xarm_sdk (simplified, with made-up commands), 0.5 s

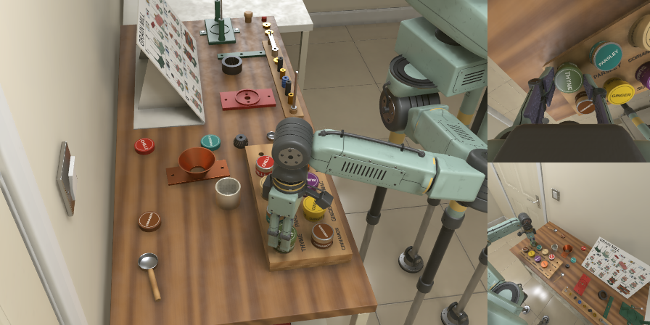R 635 171 931, -1 -2 -100, -70 -71 2, 50. Base. Camera 999 794 1817, -29 -66 -70, -92 39 1
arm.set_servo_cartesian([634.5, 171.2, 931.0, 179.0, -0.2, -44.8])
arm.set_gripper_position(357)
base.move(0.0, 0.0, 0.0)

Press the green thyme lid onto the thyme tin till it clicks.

arm.set_servo_cartesian([635.5, 170.6, 924.5, 179.8, -0.4, -44.8])
arm.set_gripper_position(285)
